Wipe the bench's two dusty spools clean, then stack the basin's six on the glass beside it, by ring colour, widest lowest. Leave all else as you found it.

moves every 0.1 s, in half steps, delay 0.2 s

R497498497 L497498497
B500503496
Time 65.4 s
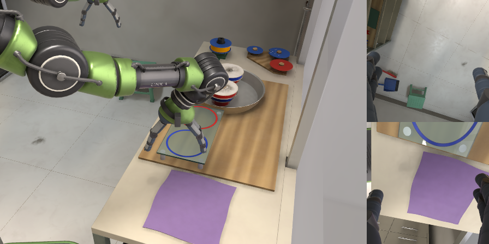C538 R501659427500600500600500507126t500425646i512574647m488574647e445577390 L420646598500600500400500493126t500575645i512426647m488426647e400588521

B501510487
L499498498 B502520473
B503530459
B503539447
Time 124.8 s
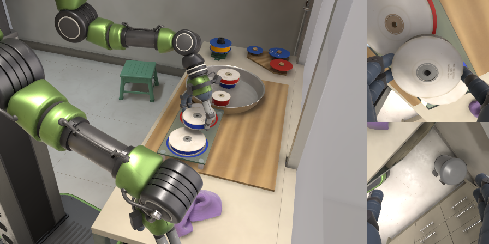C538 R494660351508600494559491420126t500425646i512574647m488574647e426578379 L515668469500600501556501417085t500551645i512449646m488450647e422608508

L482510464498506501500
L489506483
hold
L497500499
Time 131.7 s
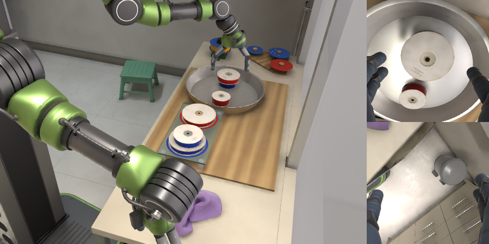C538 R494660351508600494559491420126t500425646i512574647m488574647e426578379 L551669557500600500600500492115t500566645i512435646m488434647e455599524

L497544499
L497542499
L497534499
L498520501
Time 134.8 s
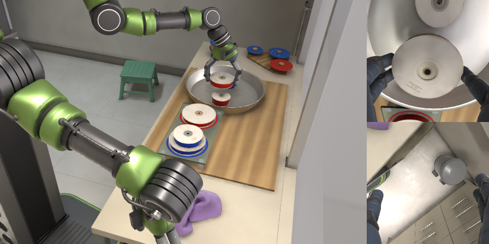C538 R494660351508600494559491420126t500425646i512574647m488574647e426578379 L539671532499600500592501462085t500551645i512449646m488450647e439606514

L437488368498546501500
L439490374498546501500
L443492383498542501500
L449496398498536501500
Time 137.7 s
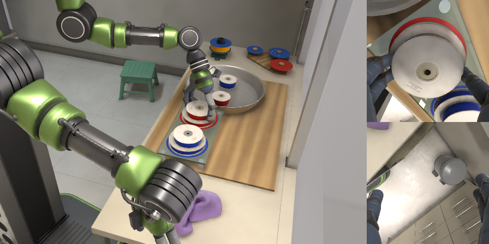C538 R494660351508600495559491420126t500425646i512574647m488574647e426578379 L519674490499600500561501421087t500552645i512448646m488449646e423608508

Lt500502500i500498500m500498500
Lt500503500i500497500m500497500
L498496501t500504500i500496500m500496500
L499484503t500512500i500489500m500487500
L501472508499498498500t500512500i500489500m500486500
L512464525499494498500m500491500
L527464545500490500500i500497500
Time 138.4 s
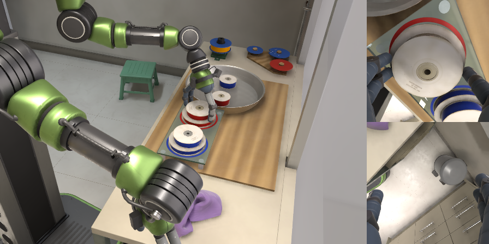C538 R494660351508600495559491420126t500425646i512574647m488574647e426578379 L519672490499600500561500421109t500563645i512438646m488437647e423608508

L543470571500484500500
L556478592500480500500
L564484606502476499500
L568488611502476499500
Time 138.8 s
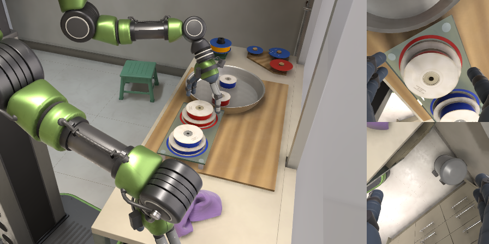C538 R494660351508600495559491420126t500425646i512574647m488574647e426578379 L525667500500600500567500425115t500567645i512434646m488434647e427607509

L564496608502476499500
L559508599500478500500
L548524582500482500500
L538538562502486499500
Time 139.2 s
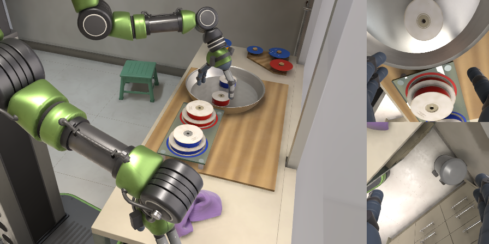C538 R494660351508600494559491420126t500425646i512574647m488574647e426578379 L536667517499600500576500435115t500567645i512434646m488434647e438606512

L523542541
L511538522
L501524508
hold
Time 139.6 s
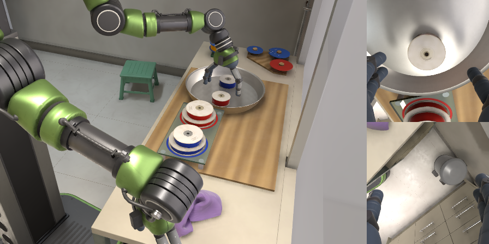C538 R494660351508600494559491420126t500425646i512574647m488574647e426578379 L542672525499600500580501440115t500567645i512434646m488434647e444604515

hold
hold
hold
hold
hold
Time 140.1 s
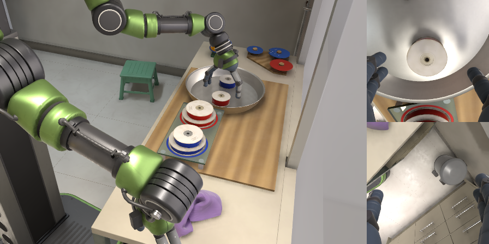C538 R494660351508600494559491420126t500425646i512574647m488574647e426578379 L542675526500600500580501440115t500567645i512434646m488434647e445604515

hold
L497498499
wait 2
L497508499t500491500i500509500m500508500
L497522499t500497501i500502501m500501501
L497538499t500493501i500505501m500504501
L497548499t500495500i500505500m500504500
L497546499t500496499i500504499m500509499
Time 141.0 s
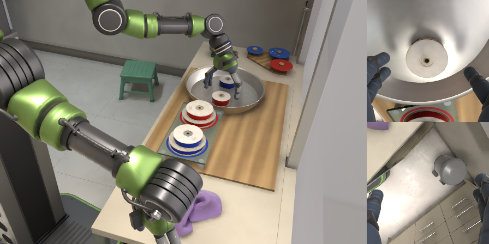C538 R494660351508600494559491420126t500425646i512574647m488574647e426578379 L542678526499600500580501440107t500562646i512438647m488437647e446604515

L498536501t500497499i500503499m500503499
L498520501t500498500i500503500m500503500
Lt500495500i500504500m500502500
Lt500499500i500502500m500502500
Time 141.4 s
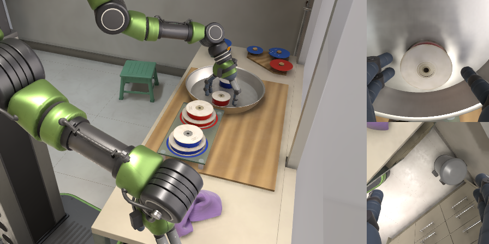C538 R494660351508600494559491420126t500425646i512574647m488574647e426578379 L542685526499600500580501440095t500556645i512444646m488444647e448603515

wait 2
Lt500495500i500505500m500504500
Lt500487500i500512500m500512500
Lt500487500i500513500m500512500
Lt500488500i500512500m500512500
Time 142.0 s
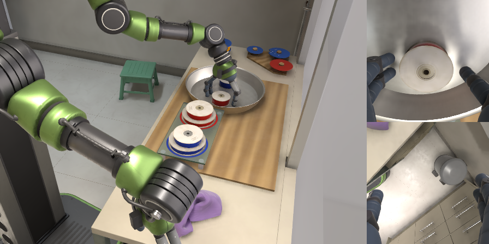C538 R494660351508600494559491420126t500425646i512574647m488574647e426578379 L542685526500600500580501440087t500552645i512448646m488448647e448603516

Lt500495500i500505500m500505500
Lt500499500i500501500m500505500
Lt500498500i500501500m500501500
Lt500493500i500505500m500504500
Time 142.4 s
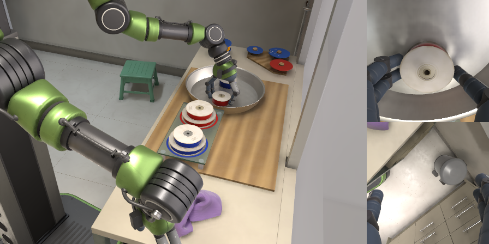C538 R494660351508600494559491420126t500425646i512574647m488574647e426578379 L542685526500600500580501440065t500541645i512459646m488460647e448603516

Lt500489498i500508499m500507499
Lt500488498i500510499m500509499
L497496499t500488498i500511499m500510499
L497482499
L497464497
L493436494
L488414485500502500500
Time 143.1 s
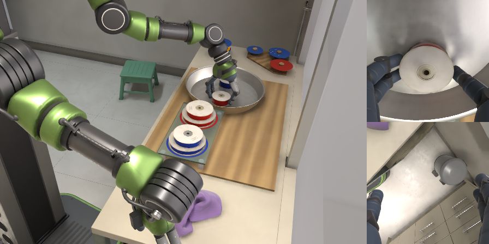C538 R494660351508600494559491420126t500425646i512574647m488574647e426578379 L542684526500600500580501440063t500539645i512459646m488460647e447604515

L475402465500508500500
L462404442500512500500
L444428414500518500500
L433454395498522501500
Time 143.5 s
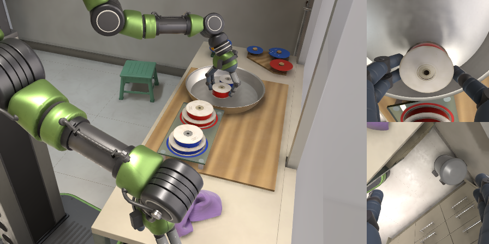C538 R494660351508600494559491420126t500425646i512574647m488574647e426578379 L540671523500600500579500438063t500539645i512459646m488460647e441605513

L426476383498526501500
L426484383498526501500
L432490394500524500500
L443494411500520500500
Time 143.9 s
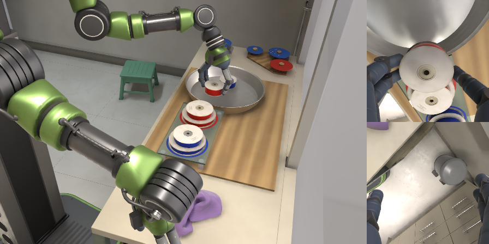C538 R494660351508600494559491420126t500425646i512574647m488574647e426578379 L530663506500600500570500429063t500539645i512459646m488460647e429607509

L457502435498516501500
L470508458498510501500
L482508477
hold
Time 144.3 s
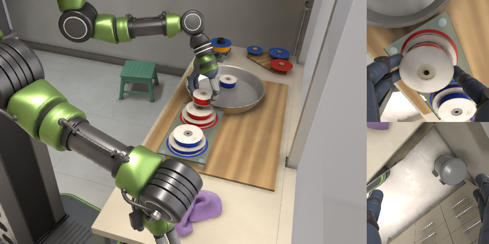C538 R494660351508600495559491420126t500425646i512574647m488574647e426578379 L521662492500600501562500422063t500539645i512459646m488460647e423608508

hold
hold
L498500501
hold
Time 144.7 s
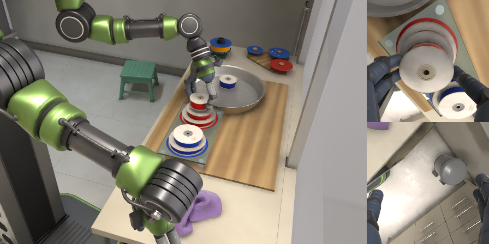C538 R494660351508600495559491420126t500425646i512574647m488574647e426578379 L519663490500600500561500421063t500539645i512459646m488460647e422608508

L498504501
L498510501
L496518500
L496522500
L496518500
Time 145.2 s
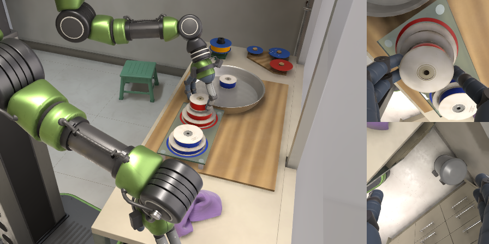C538 R494660351508600495559491420126t500425646i512574647m488574647e426578379 L519665490500600500561500421063t500539645i512459646m488460647e422608508

hold
hold
hold
Lt500494500i500505500m500505500
L498500501t500499500i500500501m500500501
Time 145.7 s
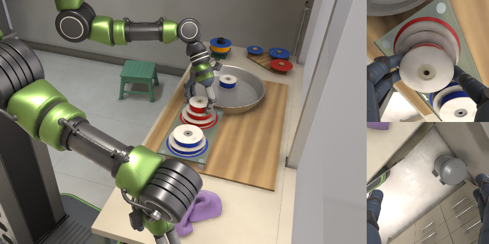C538 R494660351508600495559491420126t500425646i512574647m488574647e426578379 L519667490500600500561500421064t500540645i512458647m488459647e422608508

Lt500501500i500498500m500498500
Lt500503500i500497500m500497500
Lt500504500i500497500m500496500
L498496501t500509500i500493500m500493500
L499484503t500513500i500489500m500489500
L500470506500498500500i500492499
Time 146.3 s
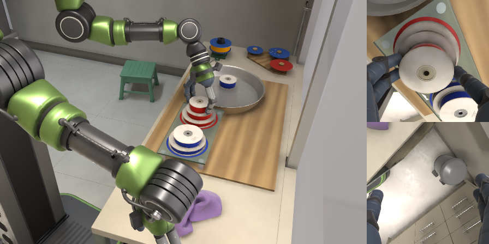C538 R494660351508600495559491420126t500425646i512574647m488574647e426578379 L519667490500600500561500421073t500545645i512454647m488455647e422608508

L508458520500494500500
L518454540500486500500i500498500
L528464566500478500500
L538480586500470500500
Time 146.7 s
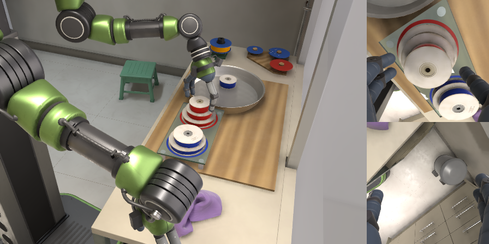C538 R494660351508600495559491420126t500425646i512574647m488574647e426578379 L520663491500600500562500422091t500555645i512447646m488447647e422608508

L545500603500464500500
L551514613500460500500
L554522620502456499500
L555524622502456499500
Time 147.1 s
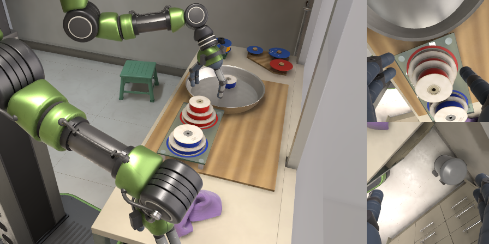C538 R494660351508600495559491420126t500425646i512574647m488574647e426578379 L527660505499600499575500433092t500555645i512446647m488446647e426608509

L553524623502456499500
L555524622502456499500
L555524622502456499500
L554526620502458499500
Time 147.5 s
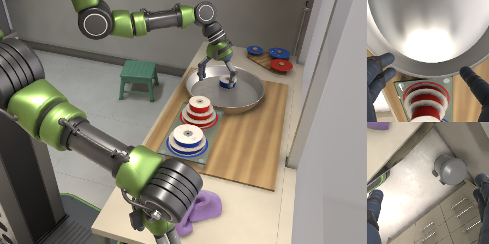C538 R494660351508600495559491420126t500425646i512574647m488574647e426578379 L537665527499600499590500457092t500555645i512446647m488446647e438606513

L550524614502460499500
L545524603502464499500
L537524587502468499500
L530524570502474499500
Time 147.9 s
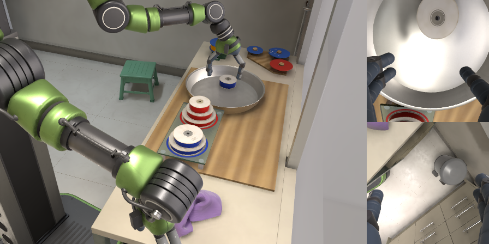C538 R494660351508600494559491420126t500425646i512574647m488574647e426578379 L546669546499600499598501479092t500555645i512446647m488446647e449602520

L520524550502482499500
L513520532502488499500
L504514516
hold
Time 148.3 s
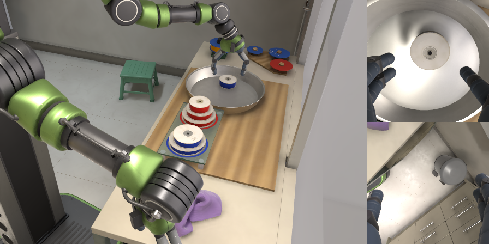C538 R494660351508600494559491420126t500425646i512574647m488574647e426578379 L551674556499600500600501491092t500555645i512446647m488446647e456599524

hold
hold
L497508499
L497522499
L497538499
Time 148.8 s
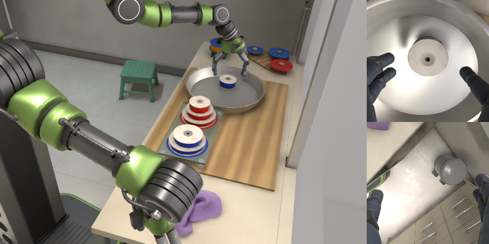C538 R494660351508600494559491420126t500425646i512574647m488574647e426578379 L551675557499600500600501492092t500555645i512446647m488446647e456599524

L498548501
L497546499
L497536499
L497520499
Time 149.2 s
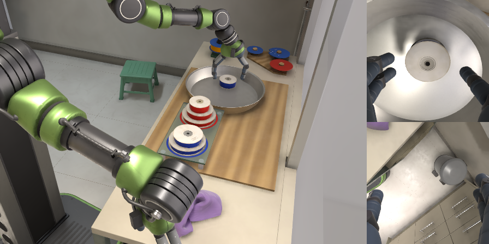C538 R494660351508600494559491420126t500425646i512574647m488574647e426578379 L551681557499600500600501492092t500555645i512446647m488446647e459598526

hold
hold
hold
Lt500495500i500504500m500503500
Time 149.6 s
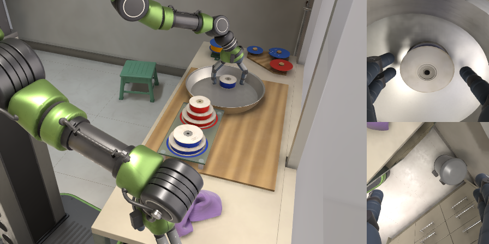C538 R494660351508600494559491420126t500425646i512574647m488574647e426578379 L551685557499600500600501492092t500555645i512446647m488446647e460597526

Lt500487500i500512500m500511500
Lt500487500i500512500
Lt500487500i500512500m500511500
Lt500495500i500505500m500510500
Lt500499500i500505500m500505500
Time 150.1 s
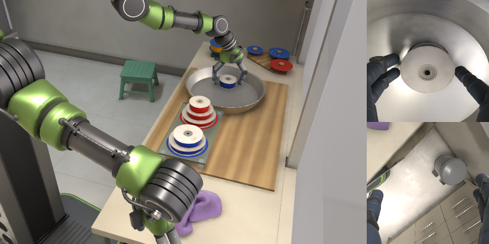C538 R494660351508600494559491420126t500425646i512574647m488574647e426578379 L551685557499600500600501492071t500543645i512456647m488455647e460597526

Lt500499500i500501500m500500499
Lt500494500i500503500m500502500
Lt500489499i500506499m500505499
Lt500487498i500509499m500508499
L497494499
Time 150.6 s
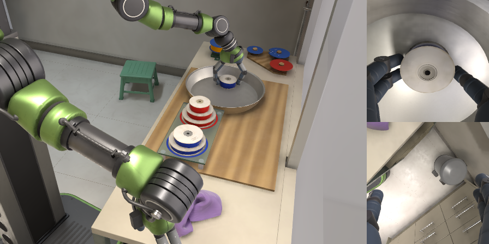C538 R494660351508600494559491420126t500425646i512574647m488574647e426578379 L551685557499600500600501492064t500540645i512458647m488460647e460597526

L497482499i500511499m500509499
L497464497m500510499
L494438490499504498500
L487414477499506498500
